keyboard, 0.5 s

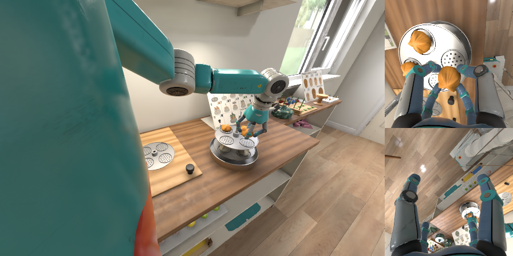R 328 -79 15, 0 100 0, -50 0 87, 126, tips 0 -73 123, 72 0 123, 0 72 123, -72 0 123. L 232 300 446, -6 98 17, 90 12 -42, 44, tips 0 28 123, 28 0 123, 0 -29 123, -29 0 123. Base. Head 60 32. Camera 472, 0 53 85, 100 0 0

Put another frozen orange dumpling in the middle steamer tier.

L> d9 f35 w4 j1 x15
